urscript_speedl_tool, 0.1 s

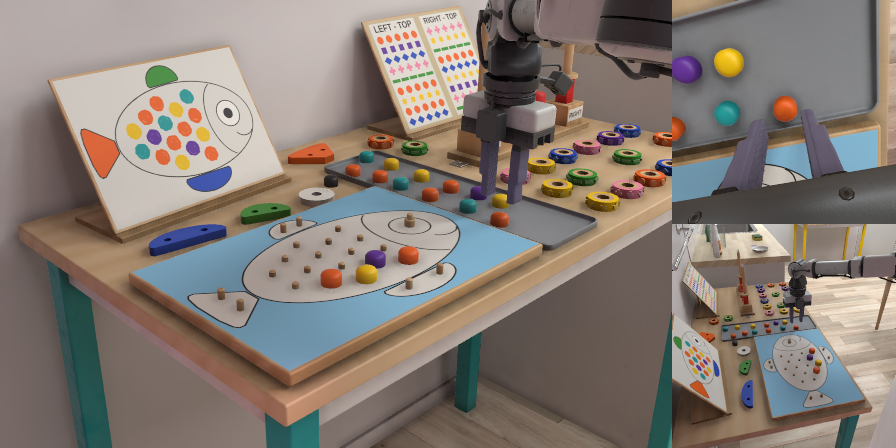R 214 377 986, -1 100 0, 69 1 -73, 31. Base. Camera 1200, 0 40 92, 100 1 0

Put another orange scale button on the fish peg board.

speedl(in_tool([0.003, 0.006, 0.064, 0.00, 0.00, 0.00]), a=5)
rq_move(184)
set_base([0.000, 0.000, 0.00])
